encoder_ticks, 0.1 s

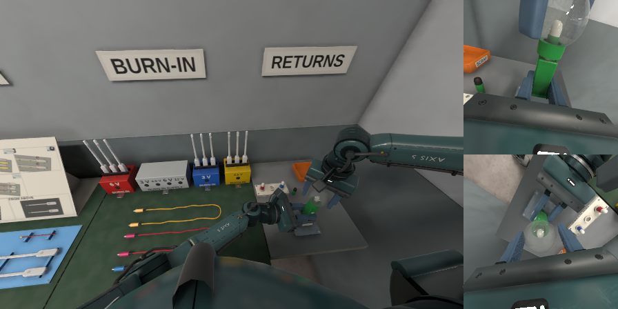R joints 106 75 -121 125 -96 74 -84, 348 -315 160, 0 0 -100, 72 70 0, 64. L joints 31 -14 -67 53 -64 32 -98, 347 -318 76, -5 -99 -15, -100 5 0, 27. Torso joints 459. Base. Camera 112 -13 593, 73 -12 -67, -16 -99 0
3249,2901,671,3472,956,2894,1088,64,2398,1890,1286,2647,1317,2409,931,27,459,0,0,2048

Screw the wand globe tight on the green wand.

3249,2900,671,3471,957,2895,1063,64,2398,1890,1286,2647,1317,2409,931,21,459,0,0,2048
